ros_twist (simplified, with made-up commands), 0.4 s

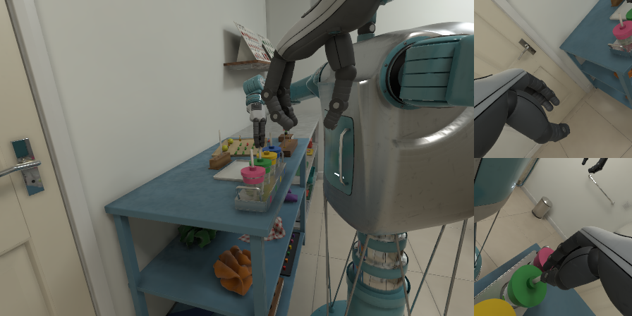R 328 -181 180, 1 11 -99, 10 99 11, 3, tips 16 39 125, 21 55 124, 4 59 126. L 299 337 331, 0 0 -100, -87 50 0, 34, tips 15 -22 124, 21 -71 125, 5 -72 126. Base. Camera 382 656 378, 3 -96 -28, -100 -1 -7

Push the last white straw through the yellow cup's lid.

right_twist: {linear: {x: 0.066, y: -0.147, z: 0.081}, angular: {x: 0.03, y: -0.01, z: -0.25}}
right_gripper: {position: 0.025}
right_thumb: {thumb_x: 0.000, thumb_y: -0.026, thumb_z: 0.000}
right_index: {index_x: 0.000, index_y: 0.025, index_z: 0.002}
right_middle: {middle_x: 0.000, middle_y: 0.017, middle_z: -0.003}
left_twist: {linear: {x: 0.000, y: 0.000, z: 0.000}, angular: {x: 0.00, y: 0.00, z: 0.00}}
left_gripper: {position: 0.034}
left_thumb: {thumb_x: 0.000, thumb_y: 0.000, thumb_z: 0.000}
left_index: {index_x: 0.000, index_y: 0.000, index_z: 0.000}
left_middle: {middle_x: 0.000, middle_y: 0.000, middle_z: 0.000}
cmd_vel: {linear: {x: 0.000, y: 0.000}, angular: {z: 0.000}}
